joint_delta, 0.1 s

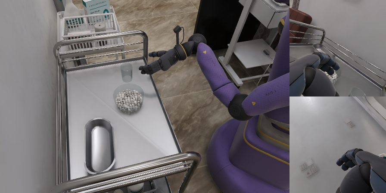R joints 38 48 -38 140 38 -12 90, 421 -54 1015, -10 99 -3, 91 11 41, 83, tips 17 -11 104, 26 92 107, 7 92 107. L joints 37 6 -30 94 -50 -92 140, 642 257 794, 87 17 -45, 19 -98 -1, 81, tips 17 8 105, 26 -88 107, 7 -88 107. Torso joints 204. Camera 332 815 1362, 32 -55 -78, -86 -51 1

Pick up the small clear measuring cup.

L507495509444509533526489t500493501i500505500m500505500
